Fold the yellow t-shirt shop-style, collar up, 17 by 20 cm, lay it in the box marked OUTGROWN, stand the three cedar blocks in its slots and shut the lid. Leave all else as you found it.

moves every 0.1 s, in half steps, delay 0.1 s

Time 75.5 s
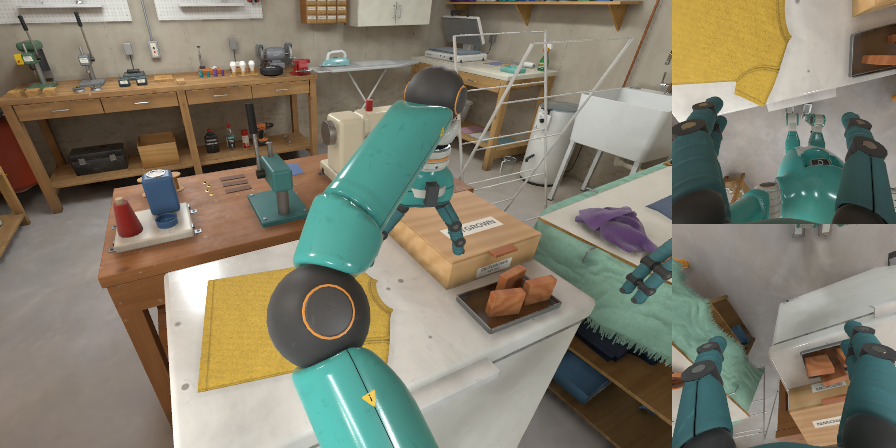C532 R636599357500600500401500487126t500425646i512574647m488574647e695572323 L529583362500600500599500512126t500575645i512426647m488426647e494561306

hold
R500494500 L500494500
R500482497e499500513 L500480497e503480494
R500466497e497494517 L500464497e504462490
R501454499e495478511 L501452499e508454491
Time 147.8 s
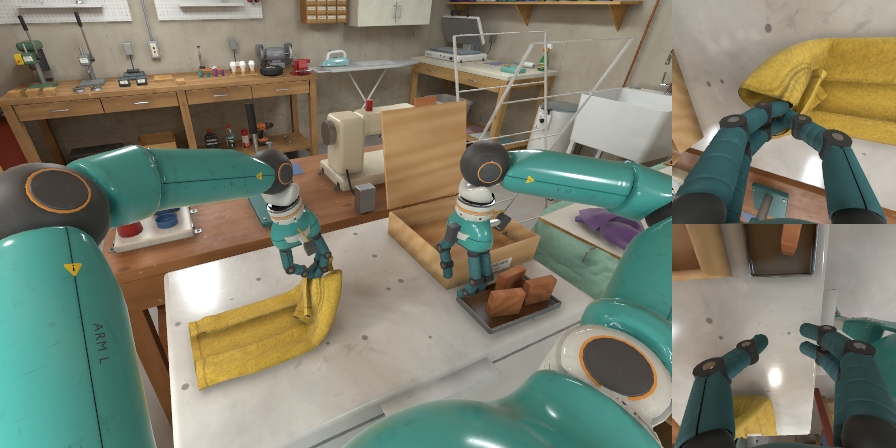C532 R555612377499600500541500409035t500473645i512525646m488525647e628567362 L486613385527596512413529461000t500506645i512497646m488496647e434541317

L452490478508500477500
L450494477510500479500
L449498476511500477500
L449502476511500477500
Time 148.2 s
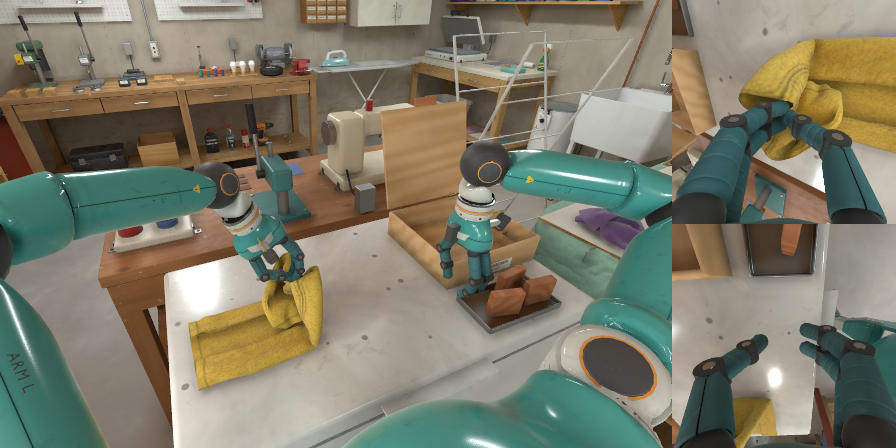C532 R555612377499600500541500409035t500473645i512525646m488525647e628567362 L476611380542589519419547464000t500506645i512497646m488496647e417544307

L447506477508500477500
L450508477508500480500
L452514478508500480500
L454516478508500480500
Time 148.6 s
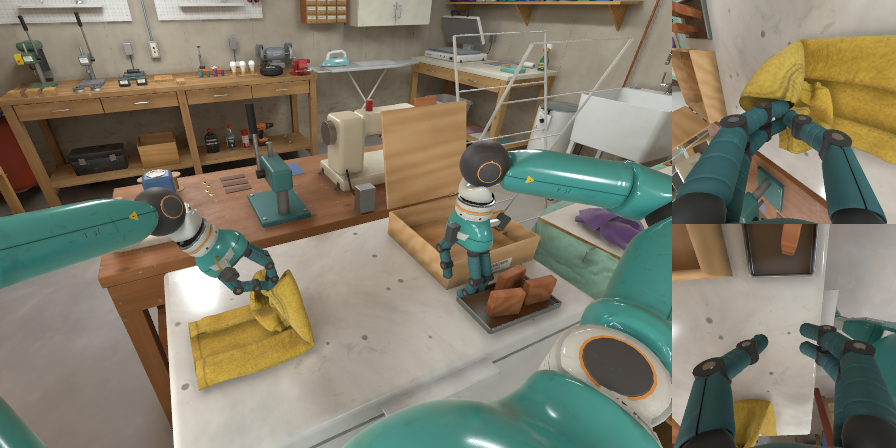C532 R555612377499600500541500409035t500473645i512525646m488525647e628567362 L465612375556579525428562468000t500506645i512497646m488496647e403552295

L452520478508500480500
L454524478508500483500
L456528480507500484500
L460528481507500484500
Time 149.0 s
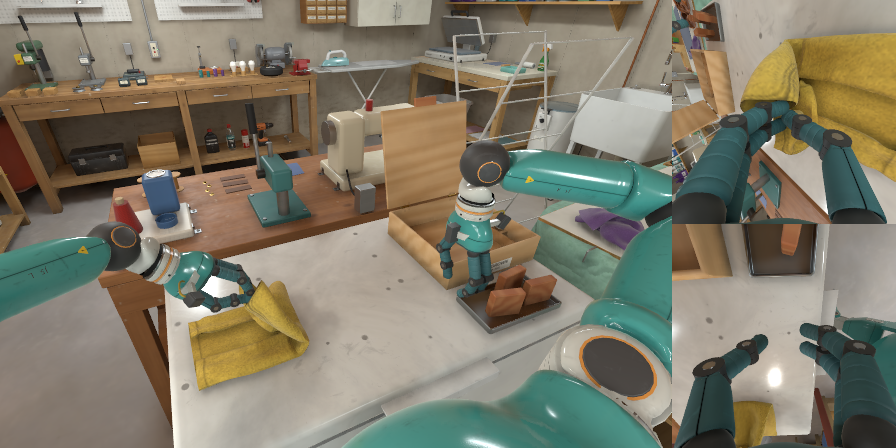C532 R555612377500600500541500409035t500473645i512525646m488525647e628567362 L456616371566569530437573472000t500506645i512497646m488496647e394562285

L460532481505500486500
L463536481507500487500
L467538485505500489500
L471536486503500491500
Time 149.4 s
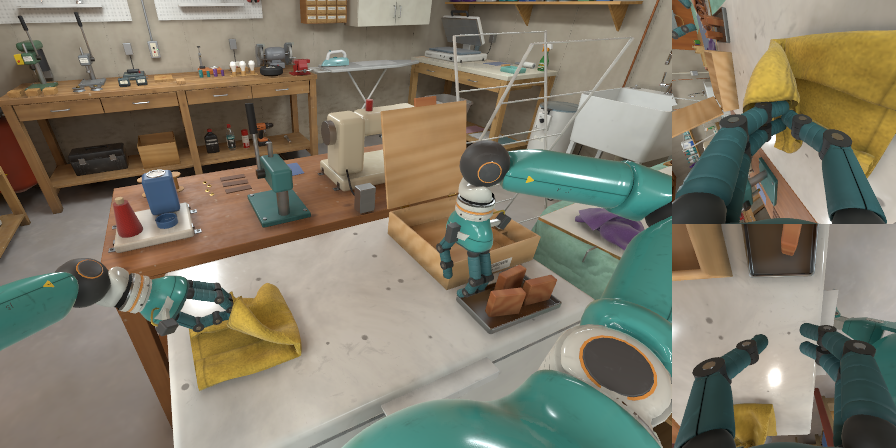C532 R555612377500600500541500409035t500473645i512525646m488525647e628567362 L447623367573559533446580476000t500506645i512497646m488496647e389570277

L477532489503500494500
L481530490
L487524493503500497500
L490518496
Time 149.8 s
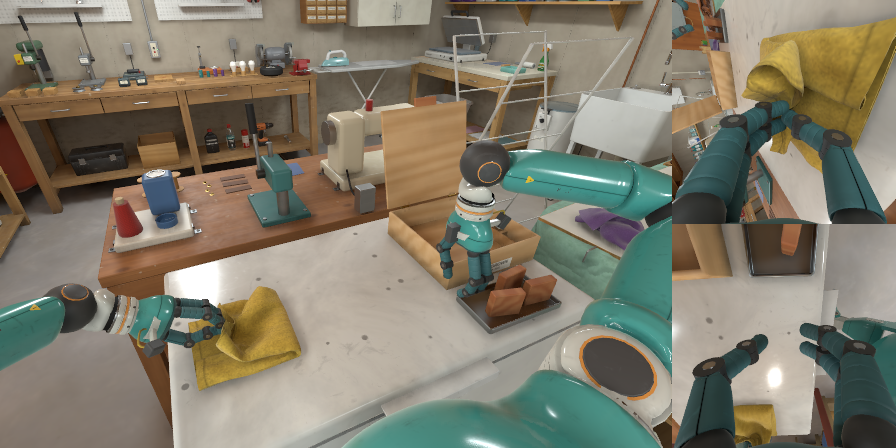C532 R555612377500600500541500409035t500473645i512525646m488525647e628567362 L443629365576556534449583477000t500506645i512497646m488496647e387574275

L494512497
L496508499499500499500
hold
hold
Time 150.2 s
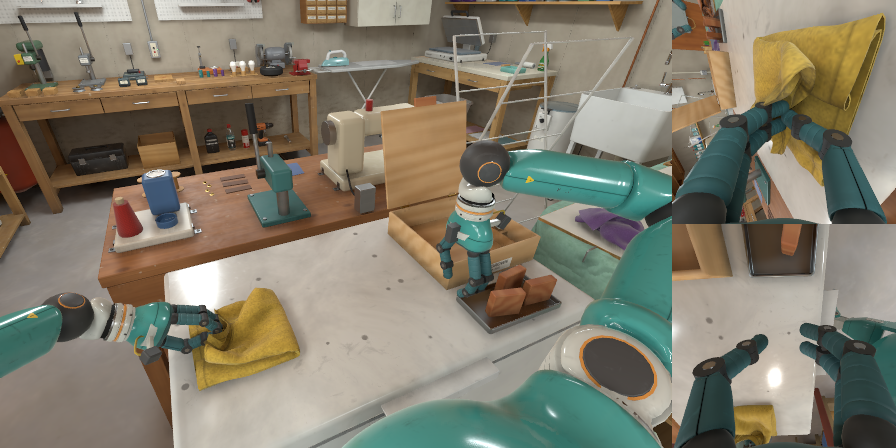C532 R555612377500600500541500409035t500473645i512525646m488525647e628567362 L441632364577555534450584477000t500506645i512497646m488496647e387576274

hold
hold
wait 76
L497502497499500504500e503488500
L494506497497500509500
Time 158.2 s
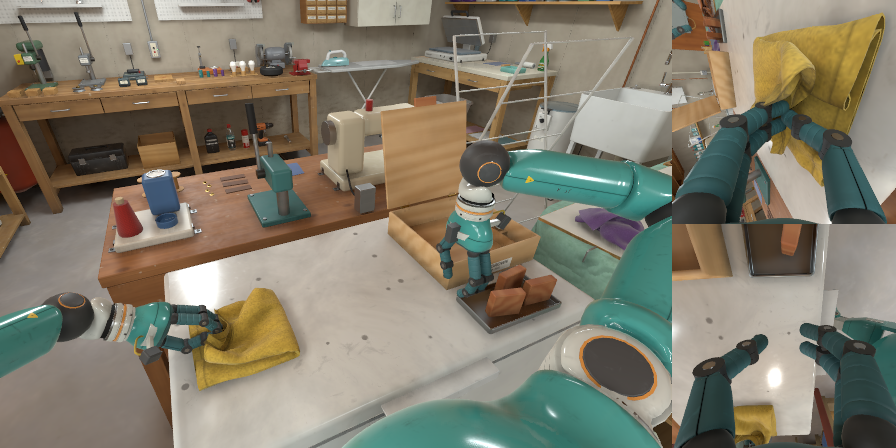C532 R555612377500600500541500409035t500473645i512525646m488525647e628567362 L441632364576555534450584477000t500506645i512497646m488496647e387576274

L494506497496500510500
L494506497496500510500
L496504499496500507500i500515492
hold
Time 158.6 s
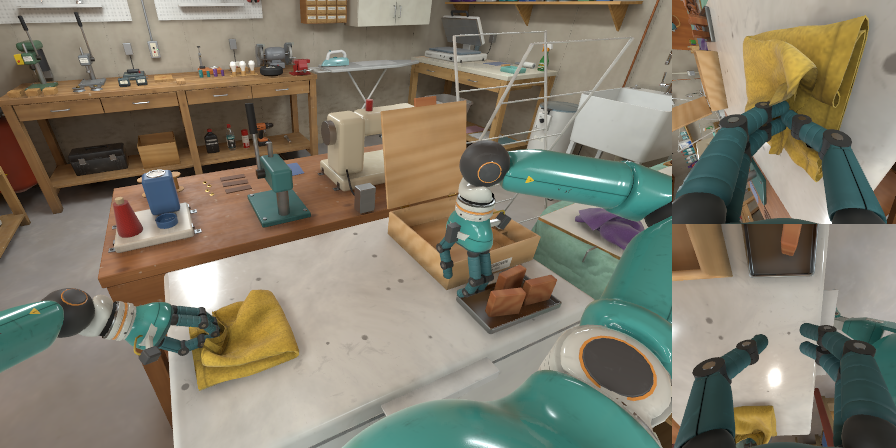C532 R555612377500600500541500409035t500473645i512525646m488525647e628567362 L440633364572561533444579475000t500505645i512497646m488496647e388573275

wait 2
L499498499t500480488i500514492m500517491
L496498496499500501500t500489493i500506496m500508495
L491496495497500506500t500507499i500490500m500492499
L489496495497500509500t500519501i500479501m500480500
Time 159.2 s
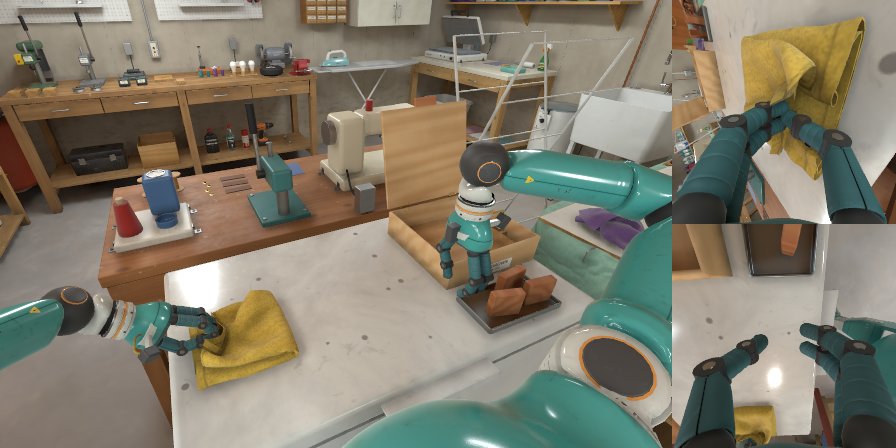C532 R555612377500600500541500409035t500473645i512525646m488525647e628567362 L440633363572562532443578474000t500505645i512497646m488496647e388573275

L486492495496500510500t500522501i500479501m500480500
L483490492493500513500t500515501i500485501m500485501
L479490490492500517500t500506500i500494500
L477488489490500519500
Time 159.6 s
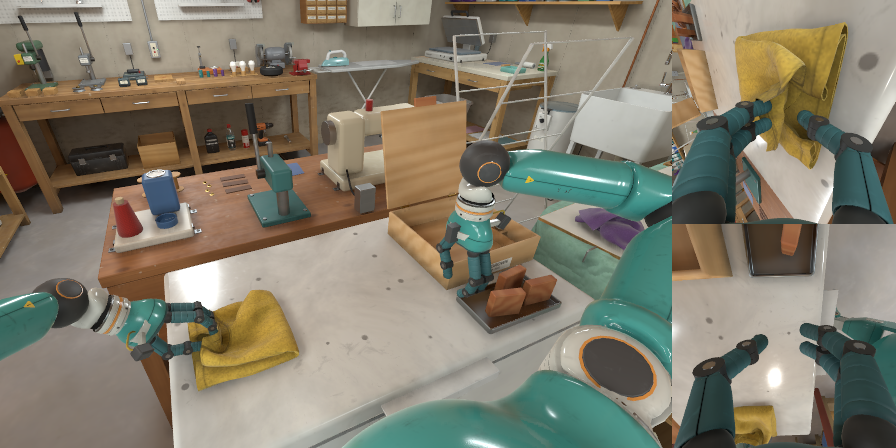C532 R555612377500600500541500409035t500473645i512525646m488525647e628567362 L436632362566569530437573472031t500525645i512477646m488477646e388570273

L479486490490500521500m500499500
L481486493490500521500
L489484495490500521500
L490484496489500523500
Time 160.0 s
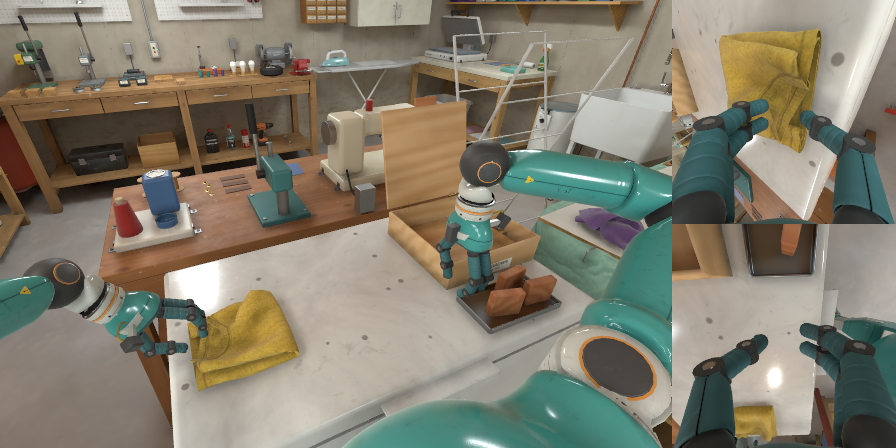C532 R555612377500600500541500409035t500473645i512525646m488525647e628567362 L431629360555580525427560467034t500526645i512475646m488475647e389566273

L493484496489500523500
L494484497490500521500
L496484499489500520500
L499484499490502519500
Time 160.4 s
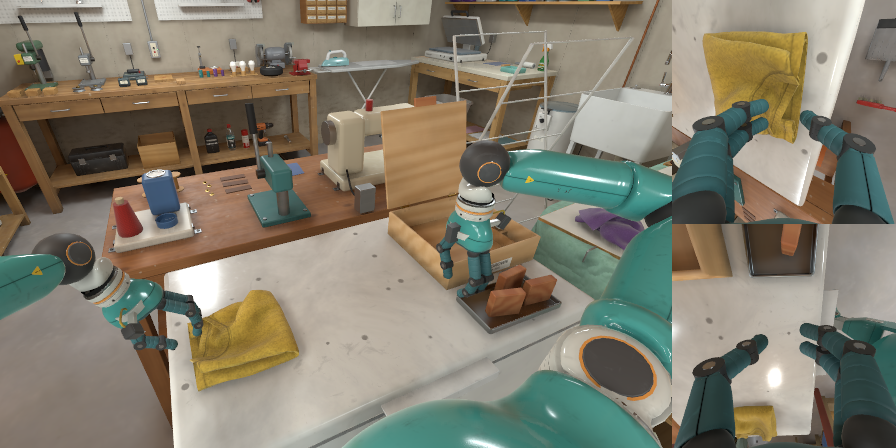C532 R555612377500600500541500409035t500473645i512525646m488525647e628567362 L429626359541589519419545463034t500526645i512475646m488475647e391562275

L500486500492502517500
L500490500493500516500
L500492500495500511500
L500492500496500510500
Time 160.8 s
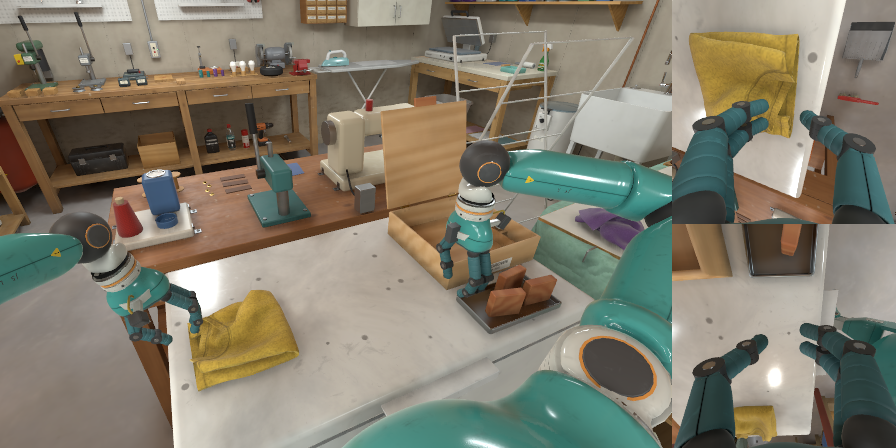C532 R555612377500600500541500409035t500473645i512525646m488525647e628567362 L429623358529595513413531461034t500526645i512475646m488475647e394558279

L500494500497500506500
L500498500497500503500
L500500500499500501500
hold
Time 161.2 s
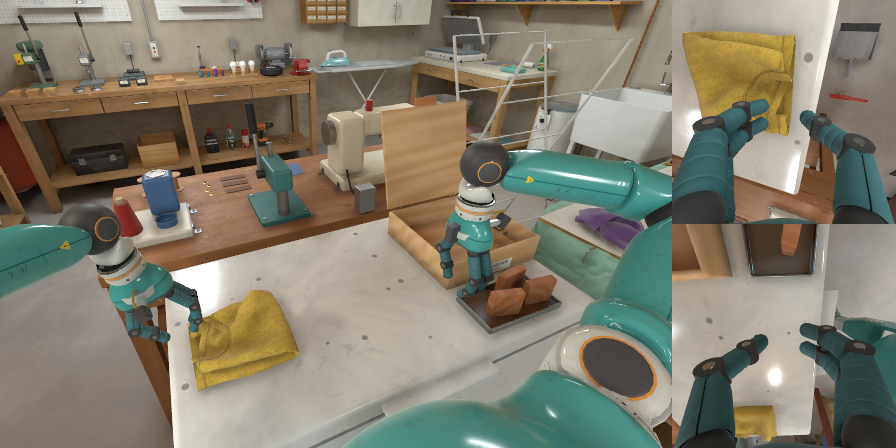C532 R555612377500600500541500409035t500473645i512525646m488525647e628567362 L428622358524597511412526460034t500526645i512475646m488475647e395556281

hold
R499500501500498500500t500496500i500504500m500504500 Lt500504500i500496500m500496500
R494500503500496500500 L503500500
R486500506500492500500t500497500m500503500 L508498500500500503500
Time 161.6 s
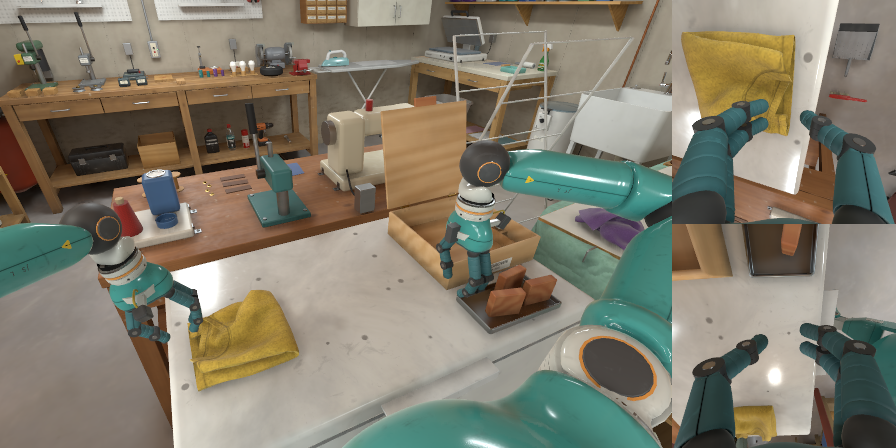C532 R555612377500600500541500409036t500473645i512526646m488526647e628567362 L428622358524597510412526460036t500527645i512475646m488474647e395556281

R479500507500488500500 L513498501
R472500509500486500500 L516498501499500504500e509486508
R468502511500482500500 L520498500499500504500
R459502513500478500500 L524496498499500507500
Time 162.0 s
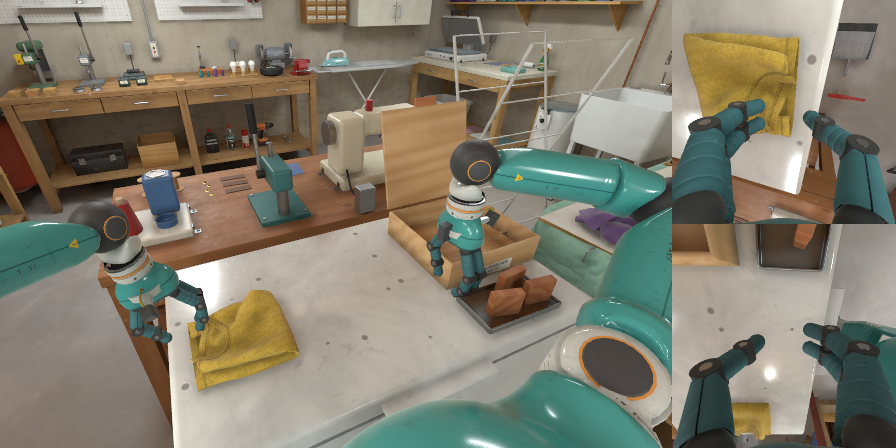C532 R551612379500600500548500412042t500470645i512529646m488529647e624567366 L431622358521597510411524460042t500530645i512471646m488471647e396555282

R454502516500474500500e457492531 L527498498499500507500
R447502518500470500500 L530498501499500507500
R444502518500466500500 L533498501497500509500
R440504520501466501500 L535498501497500509500
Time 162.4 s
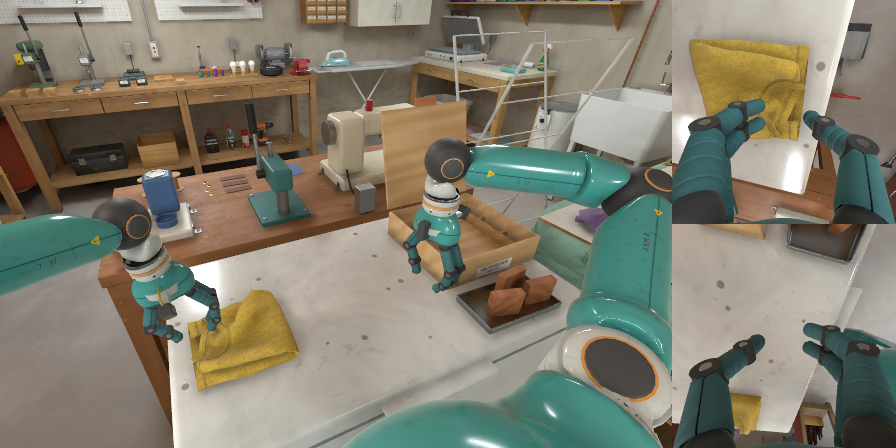C532 R541613382500600500564500423042t500470645i512529646m488529647e615566373 L436622358516598509410519460042t500530645i512471646m488471647e398552285

R438504518501466501500 L535498501497500509500
R437504517500466500500 L534498502497500509500
R438506515500464500500 L534498502497500509500
R439506517501464501500 L537500502497500509500
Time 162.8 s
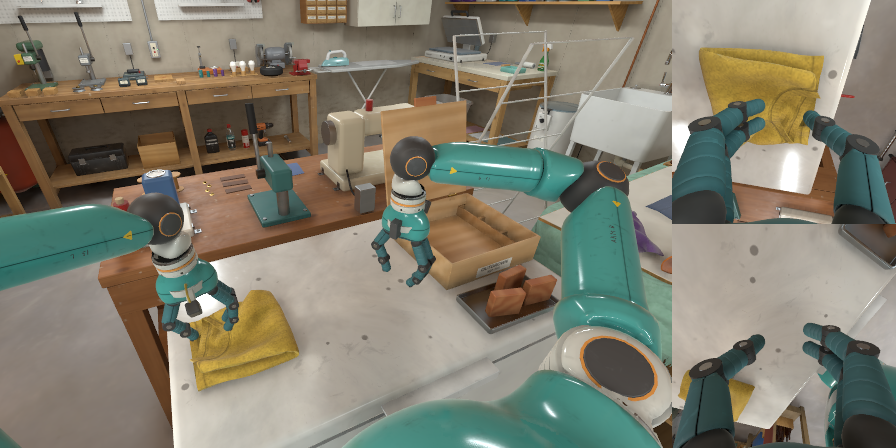C532 R528613386500600499582500442042t500470645i512529646m488529647e601566380 L444621358509599507409511460042t500530645i512471646m488471647e403549290

R439506517501466501500 L537500502499500510500
R439506514501466501500 L535498504499500510500e532476525
R439506514500466503500 L533498504497498509500
R441504515500466506500 L533500504497498509500
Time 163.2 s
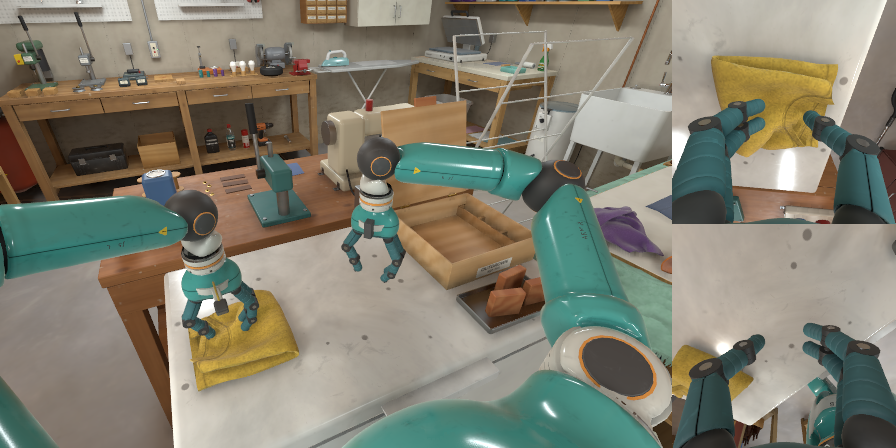C532 R514615389500600500594500466042t500470645i512529646m488529647e588568385 L451621359502600506409504459042t500530645i512471646m488471647e409544296

R442506517500466508500 L534502505497500509500
R444506515502466510500e458506506 L534502505499500510500
R444508515500466508500e459506505 L534504505497500511500
R444508515500466508500 L533506504496500510500
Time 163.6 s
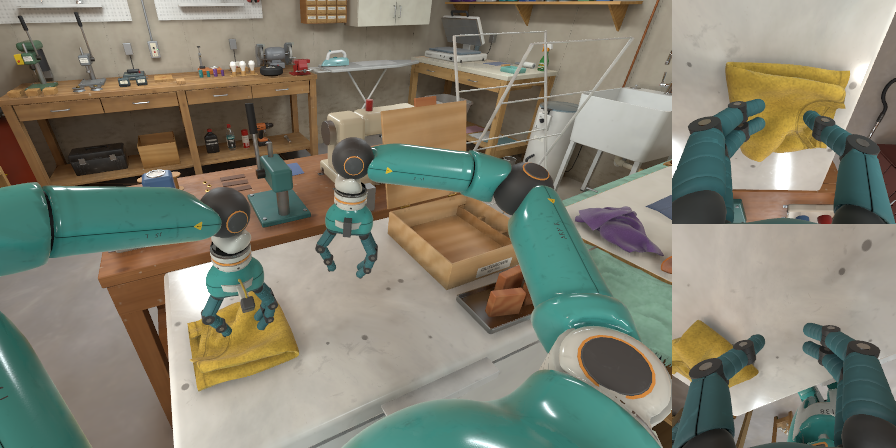C532 R502616392495600499599505491042t500470645i512529646m488529647e578570387 L458621360495600504409497459042t500530645i512471646m488471647e416541302

R441510515499466510500 L534508505497500509500
R441512512499466510500 L533510506497500509500
R439512508500466508500 L533512506496498510500
R438514504500466508500 L531514505496498510500
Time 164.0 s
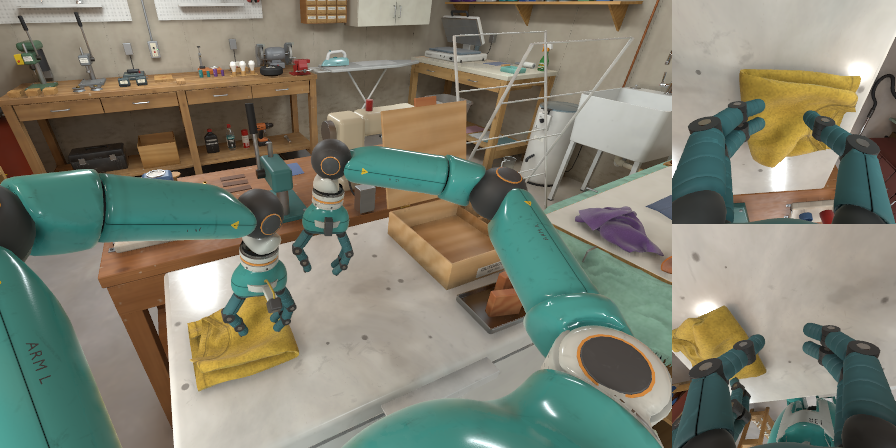C532 R489618395489599496598511517042t500470645i512529646m488529647e568573388 L465623361487599502410489459042t500530645i512471646m488471647e424539309

R436516500500468508500 L531514505499500510500
R438518496500478508500 L528512505500500508500
R442520491499488510500 L526512505499500507500
R447524485499494510500 L523512505497500506500
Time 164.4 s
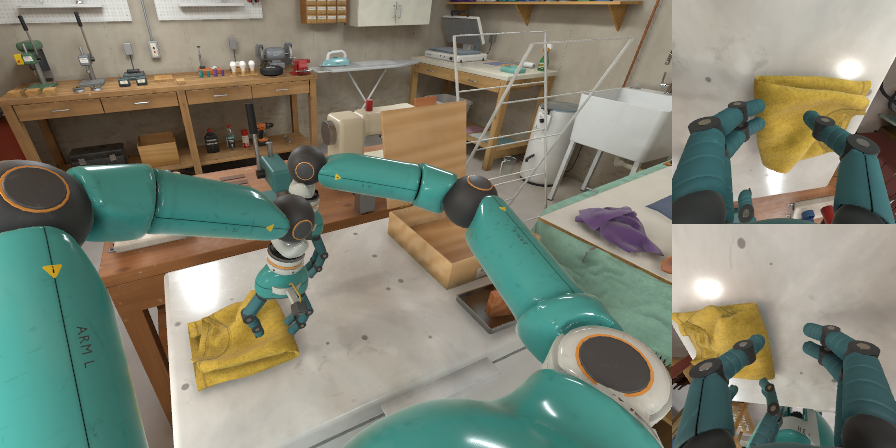C532 R475621395485599493591517538042t500470645i512529646m488529647e557577388 L472626362480598500411482458042t500530645i512471646m488471647e433539315

R453526482499498507500 L520510505497500506500
R460524484499500504500 L514508503499500504500
R470520488499500504500 L511506503500500503500
R480514492 L507504501500500503500
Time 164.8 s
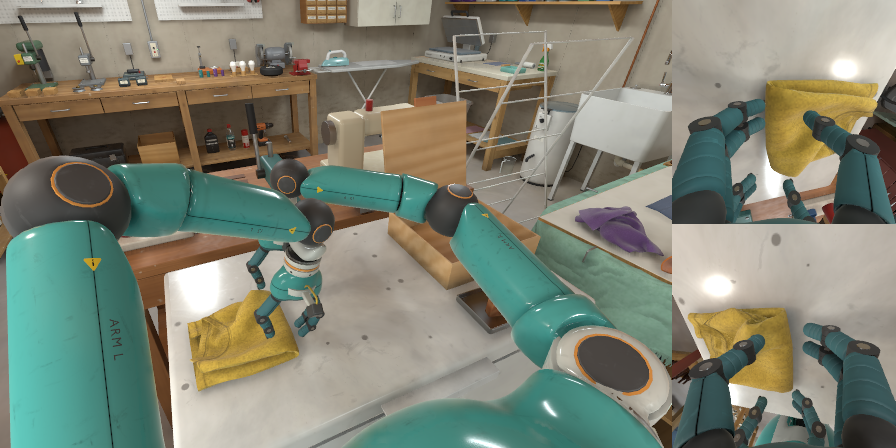C532 R465626392480597491589522540042t500470645i512529646m488529647e550580387 L476628363476597498412477458042t500530645i512471646m488471647e439540319

R489508495 L504502501
R494504497499500501500
L500500500
hold
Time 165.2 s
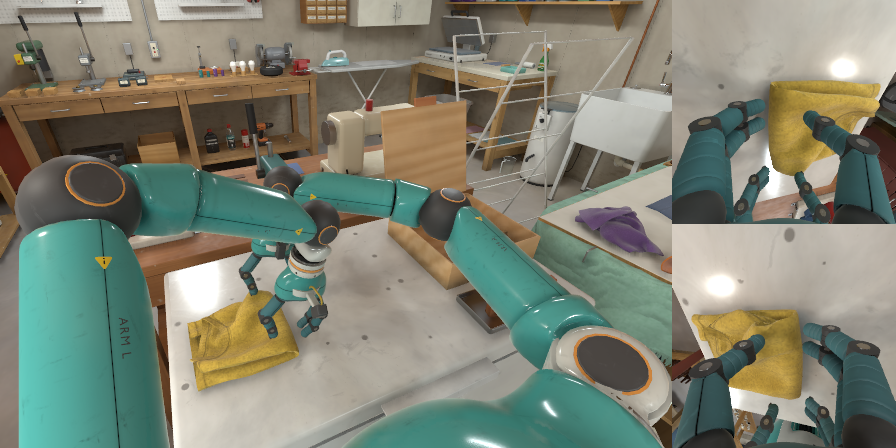C532 R461629391478597490588524540042t500470645i512529646m488529647e547582386 L477628363474597498412476458042t500530645i512471646m488471647e441540320

R500498500
hold
hold
R500502500 L500504500
R500506500 L500506500
